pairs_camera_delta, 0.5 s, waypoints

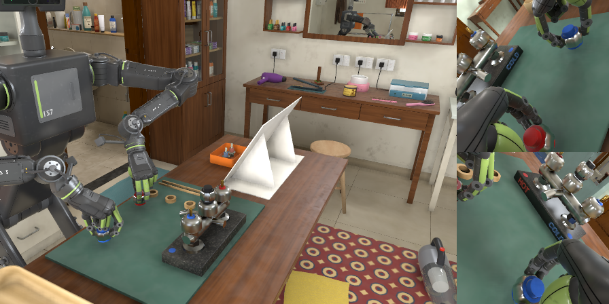R -335 213 990, -1 91 41, 100 -1 6, 33, tips 16 21 124, 24 70 125, 6 70 125, -10 41 56, -22 41 51. L -280 138 1163, -3 92 40, -50 -36 79, 35, tips 15 -19 124, 24 -68 126, 6 -69 125, -10 -42 56, -21 -41 51. Base. Camera 652, 3 -92 -40

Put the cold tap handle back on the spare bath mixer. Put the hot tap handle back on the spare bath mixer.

R: position x=+86 y=-54 z=-43 rotation rx=-0.1 ry=-0.1 rz=+0.1 grip=-15 thumb thumb_x=+2 thumb_y=+31 thumb_z=-10 index index_x=-2 index_y=-15 index_z=-4 middle middle_x=+0 middle_y=-15 middle_z=-5 ring ring_x=+0 ring_y=+1 ring_z=+0 little little_x=+0 little_y=+0 little_z=+0 | L: position x=+81 y=-45 z=-49 grip=-16 thumb thumb_x=+2 thumb_y=-30 thumb_z=-8 index index_x=-2 index_y=+13 index_z=-4 middle middle_x=+0 middle_y=+14 middle_z=-5 ring ring_x=+0 ring_y=-1 ring_z=+0 little little_x=+0 little_y=-1 little_z=+0 | base forward=+0 left=+0 turn_left=+0.0
